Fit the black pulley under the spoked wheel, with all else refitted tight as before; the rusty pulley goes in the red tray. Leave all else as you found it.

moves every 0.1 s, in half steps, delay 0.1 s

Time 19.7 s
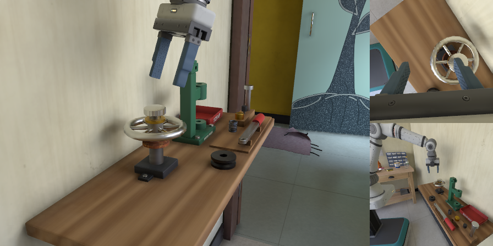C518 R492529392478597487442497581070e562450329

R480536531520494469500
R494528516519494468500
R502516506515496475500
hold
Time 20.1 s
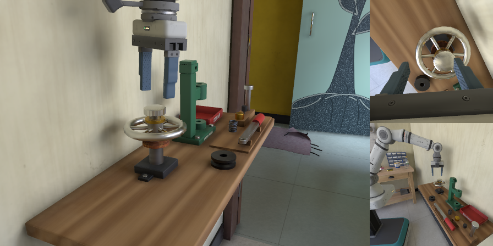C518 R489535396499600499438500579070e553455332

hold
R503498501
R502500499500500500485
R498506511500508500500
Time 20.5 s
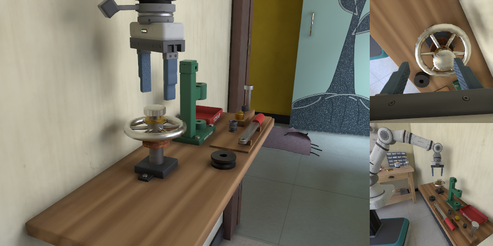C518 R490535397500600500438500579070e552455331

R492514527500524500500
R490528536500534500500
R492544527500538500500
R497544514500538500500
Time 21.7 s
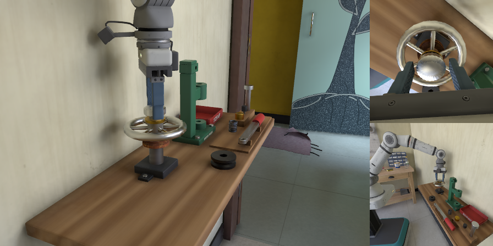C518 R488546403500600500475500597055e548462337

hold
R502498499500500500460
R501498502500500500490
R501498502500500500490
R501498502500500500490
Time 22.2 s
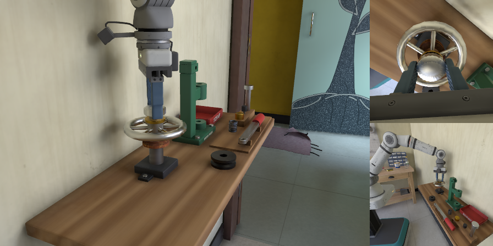C518 R488546403500600500475500597043e548462338

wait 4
R500498500501454502500
R500498500501406502500
R500498500503384501500
R500498500503384501500
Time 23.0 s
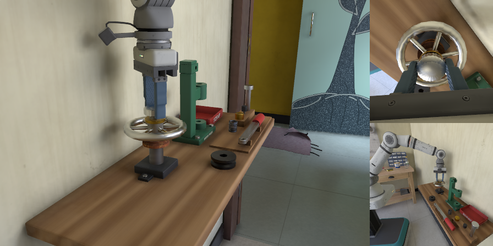C518 R488546403500600500437500578043e548462338

R500496500503384501500
R500496500502384503500
R500496500502384503500
R500496500502384503500
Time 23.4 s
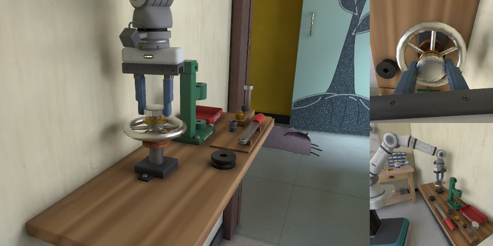C518 R488546403501600500400501506043e548462338

R500496500502384503500
R500496500502384503500
R500494500501384504500
R502494499499384503500
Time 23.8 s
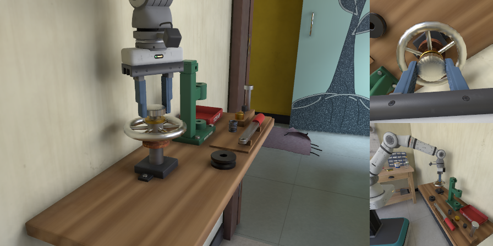C518 R488546403501600501429501429043e548462337

R502494499499384503500
R502494499499386503500
R500494500501386502500
R500494500501384502500
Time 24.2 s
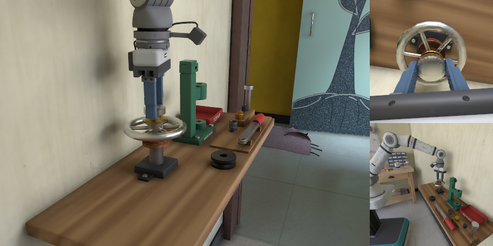C518 R488546403500600501504501400043e548462337

R500494500501384502500
R500492500501384502500
R500492500501384502500
R500492500501384502500
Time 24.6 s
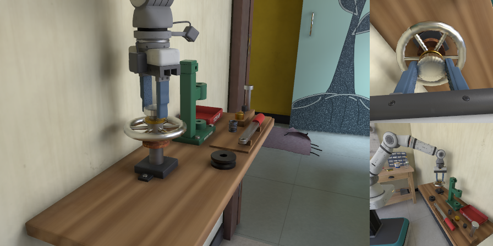C518 R488546403500600500577500436043e548462337

R500492500501384502500
R500492500502384503500
R500492500502384503500
R500490500502392503500
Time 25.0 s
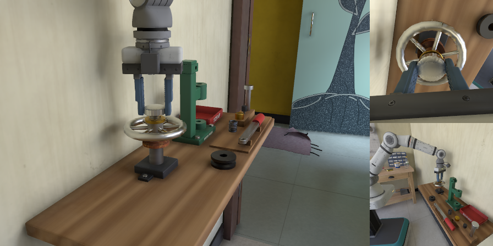C518 R488546403501600500599499515043e548462337

R498490501502430503500
hold
R498492501499496503500
hold
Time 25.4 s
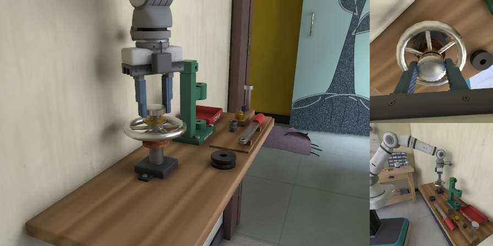C518 R488546403501600500584499554043e548462337

hold
R498492501499500503510
R498492501499500503509
hold
R502500499
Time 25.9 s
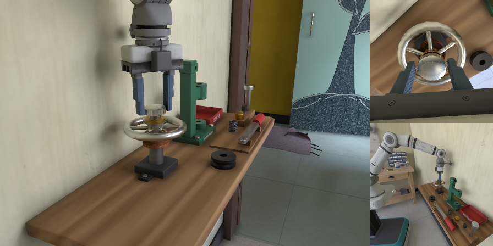C518 R488545403500600500584500554052e548462337

R502502499500508500500
R502502499500548500500
R501500497500590500500
R500500500497610499500
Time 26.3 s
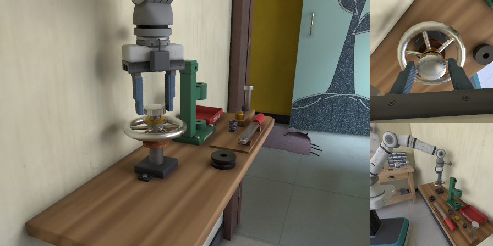C518 R488545403500600501597500524052e548461337

R500500500497614499500
R500502500499616498500
R502502499499616498500
R502500499500616500500
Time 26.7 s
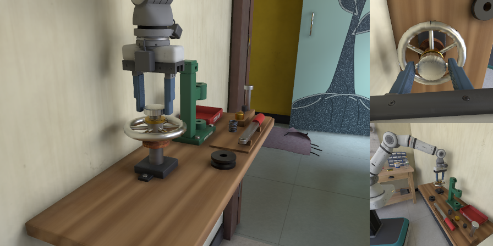C518 R488545403500600500583500444052e548462337

R500500500500616500500
R499500498499616498500
R500500500497616499500
R500500500498616501500
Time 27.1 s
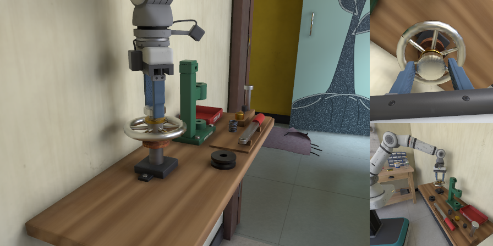C518 R488546403500600500514500401052e548462337

R502500499500614500500
R500500500499614498500
R500500500497616499500
R500500500498616501500
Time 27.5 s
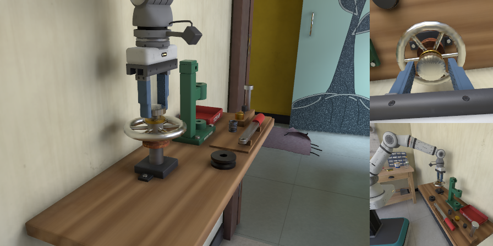C518 R488546403500600500436500423052e548462337

R502500499500616500500
R500500500499616498500
R500500500497616499500
R500500500498614501500
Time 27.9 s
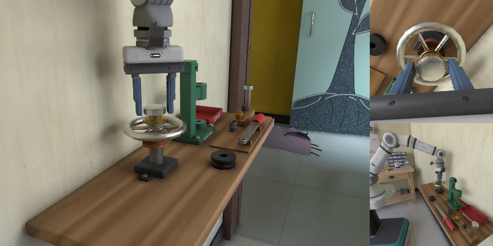C518 R488546403500600500400500496052e548462337

R502500499500614500500
R500500500499616498500
R500500500497616499500
R500500500498616501500
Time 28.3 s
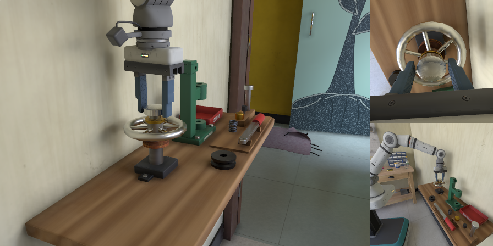C518 R488546403500600500430500571052e548462338

R502500499500608500500
R500500500500570500500
hold
R500498500500504500500
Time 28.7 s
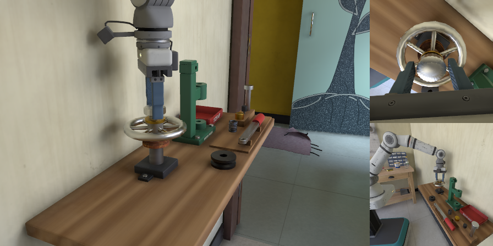C518 R488546403500600500475500597052e548462337

R500498500500500500460
R500498500500500500460
R500500500500500500460
R500500500500498500460
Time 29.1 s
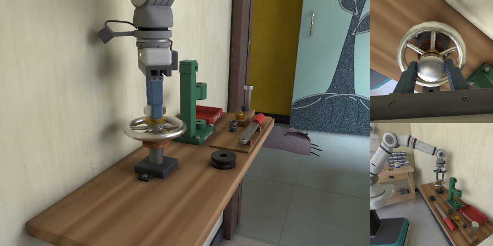C518 R488546403500600500475500597043e548462337

R500500500500492500490
R500500500500454500490
R500500500502412499490
R500498500503388501500
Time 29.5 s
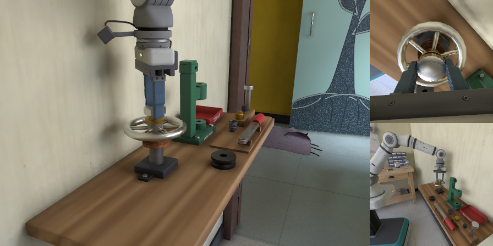C518 R488546403500600500446500584043e548462337

R500498500501384502500
R500498500501384502500
R500498500502384503500
R500498500502384503500
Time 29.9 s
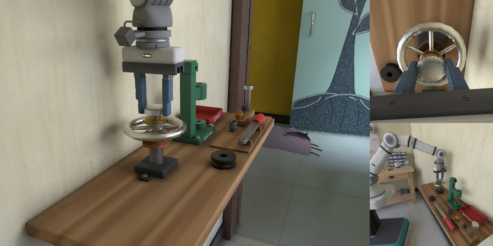C518 R488546403501600500401501516043e548462338

R500498500502384503500
R500496500502384503500
R498496501502386503500
R498496501501386504500
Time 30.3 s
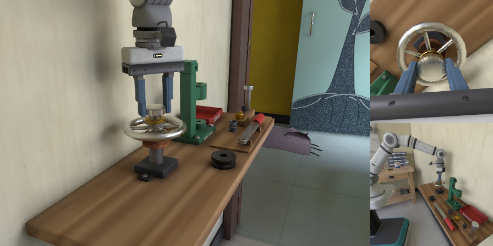C518 R488546403501600501422501437043e548462337

R498496501499384503500
R498496501499384503500
R498496501499384503500
R498494501499384503500
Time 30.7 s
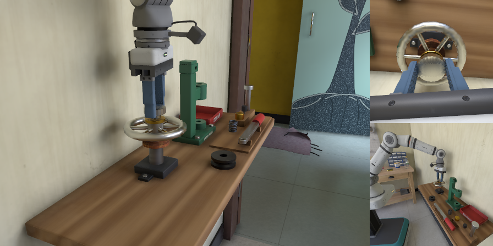C518 R488546403501600501494501400043e548462337

R500494500499384503500
R499494498501384502500
R499494498501384502500
R499494498501384502500
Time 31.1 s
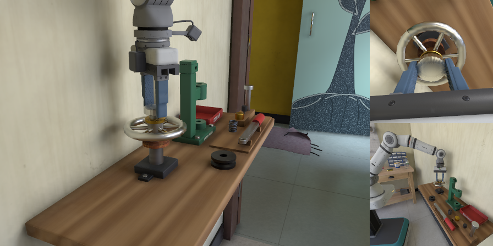C518 R488546403500600500570500429043e548462337

R499494498501384502500
R499494498501384502500
R499492498501386502500
R499492498501386502500
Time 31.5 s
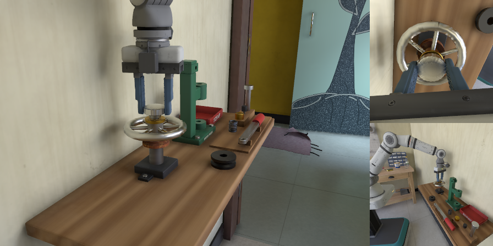C518 R488546403501600500600499504043e548462337

R499492498502392503500
R500492500501430504500
R500492500499472503500
hold
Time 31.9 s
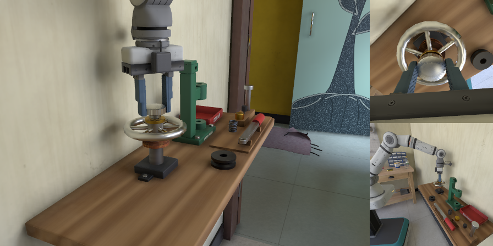C518 R488546403501600500584499553043e548462337

hold
R500492500499500503510
R500492500499500503509
hold
hold
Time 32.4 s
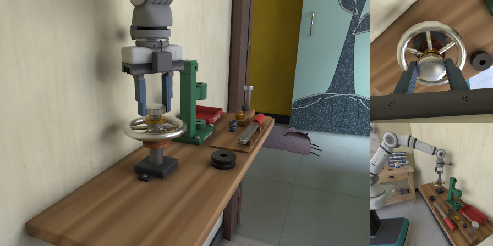C518 R488544403500600501584500554052e548461337

R502504499500508500500
R502504499499548498500
R501500497499590498500
R500500500498610501500
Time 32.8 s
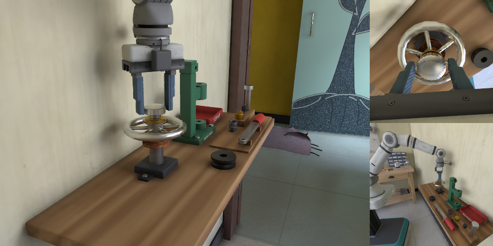C518 R488545403500600500594500534052e548461337

R500500500498614501500
R502500499499616498500
R500502500499616498500
R500502500499616498500
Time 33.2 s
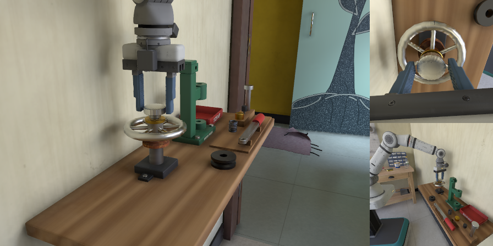C518 R488545403500600500588500453052e548461337

R500500500498616501500
R500500500498616501500
R502500499499616498500
R502500499499614498500
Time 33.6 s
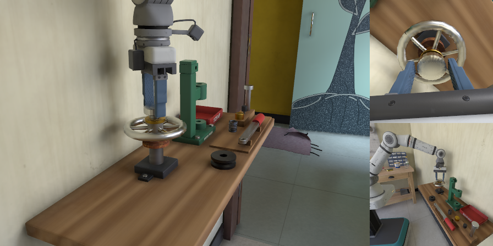C518 R488545403499600500524500403052e548461337

R500500500499614498500
R500500500498616501500
R500500500498616501500
R500500500497616499500
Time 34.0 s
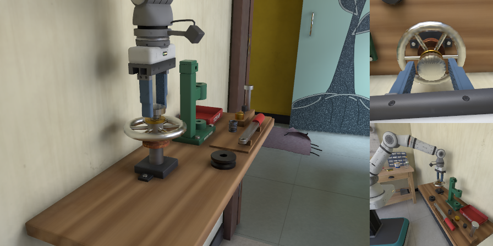C518 R488545403500600500444500417052e548461337

R500500500499616498500
R500500500499616498500
R499500498500616500500
R500500500498616501500
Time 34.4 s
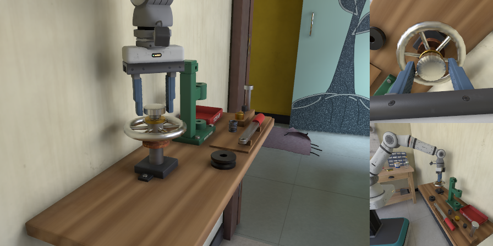C518 R488545403500600500401500486052e548462337

R500500500498614501500
R502500499499614498500
R502500499499616498500
R500500500500616500500
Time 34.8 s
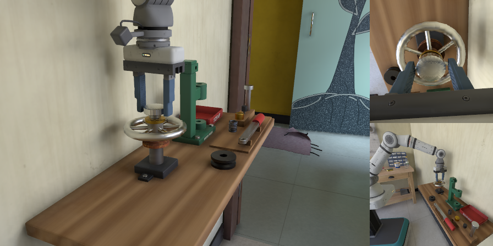C518 R488546403500600500423500564052e548462337

R500500500498608501500
R500500500498568501500
R500500500500526500500
hold
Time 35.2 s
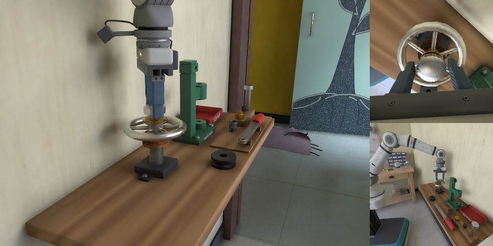C518 R488546403500600500474500597052e548462337

R500498500500500500460
R500498500500500500460
R500500500500500500460
R502500499500500500460
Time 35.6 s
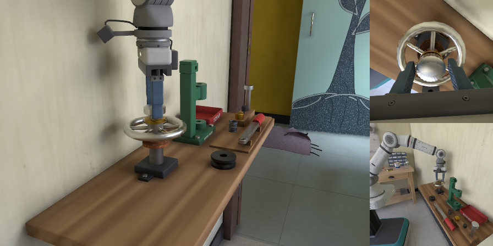C518 R488546403500600500475500597044e548462337

R500500500500500500490
R500500500500500500490
R500500500500492500490
R500500500500454500500
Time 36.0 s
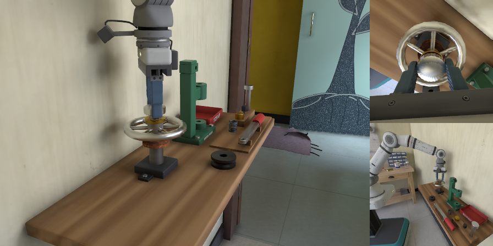C518 R488546403500600500473500596043e548462337

R500498500500412500500
R500498500503388501500
R500498500503384501500
R500498500501384502500
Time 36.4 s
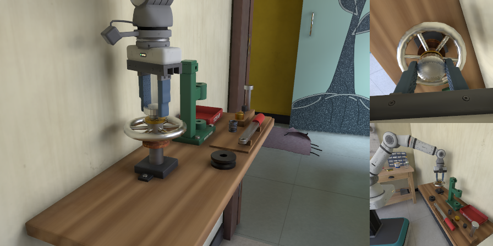C518 R488546403500600500416500554043e548462337

R500498500501384502500
R500498500502384503500
R500496500502384503500
R500496500502384503500
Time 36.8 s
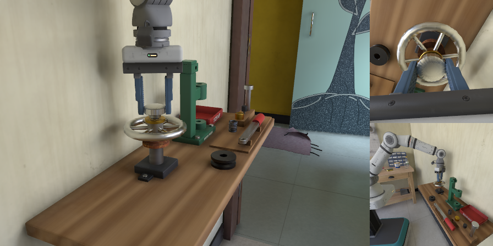C518 R488546403501600500403501474043e548462337

R500496500502386503500
R500496500501386504500
R500496500499384503500
R500496500499384503500
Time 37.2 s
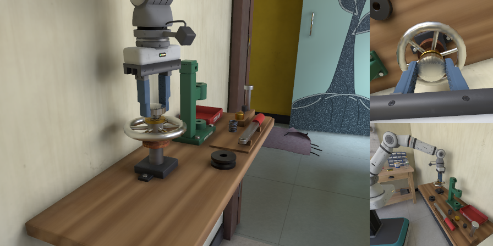C518 R488546403501600501454501411043e548461337

R500494500499384503500
R500494500501384502500
R500494500501384502500
R500494500501384502500
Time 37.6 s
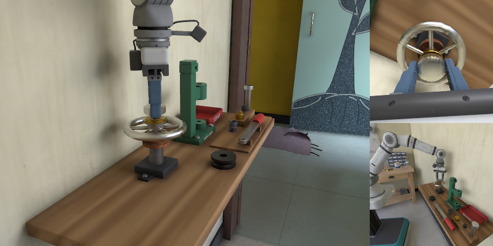C518 R488546403500600500535500406043e548461337

R500494500501384502500
R500494500501384502500
R500494500501384502500
R500492500501384502500
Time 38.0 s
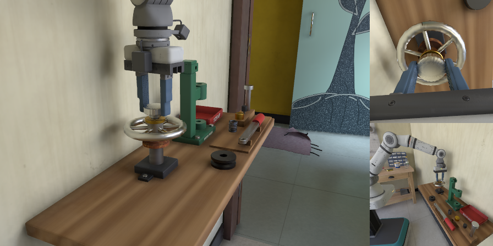C518 R488546403501600500593499464043e548462337

R500492500502384503500
R500492500502384503500
R500492500502392503500
R500492500502432503500
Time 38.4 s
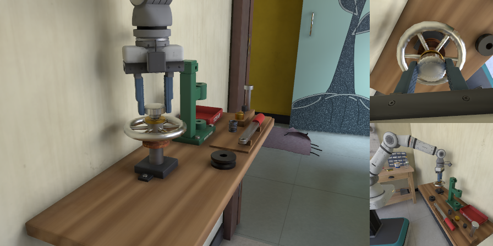C518 R488545403501600500590499543043e548462337

R500492500499474503500
hold
hold
R500492500499500503510
R500492500499500503509
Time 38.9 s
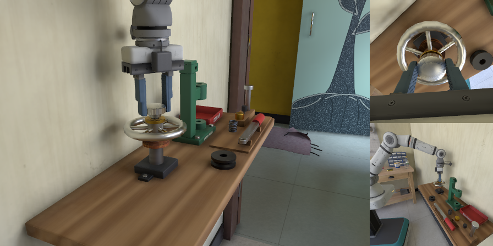C518 R488545403501600500584499554043e548462337

hold
hold
R502502499500508500500
R499504498500546500500
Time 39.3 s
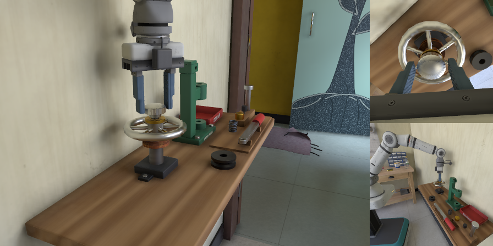C518 R488544403500600500585500552052e548461337

R501502497500588500500
R502502499497612499500
R500500500497616499500
R500500500499616498500
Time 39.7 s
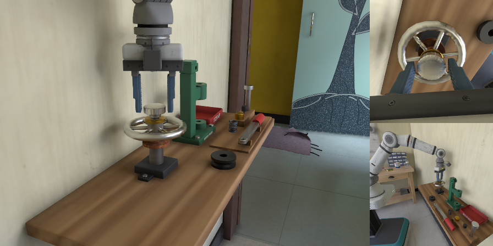C518 R488545403500600500598500483052e548461337

R500500500499614498500
R500500500500616500500
R500500500500616500500
R502500499497616499500
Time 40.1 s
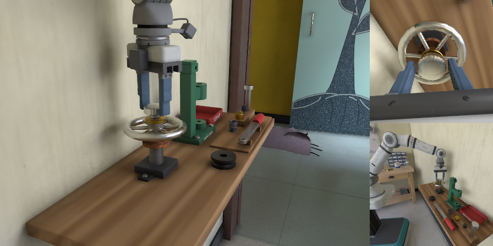C518 R488545403500600501553501415052e548461337

R502500499497616499500
R500502500499616498500
R499500498500614500500
R500500500500614500500
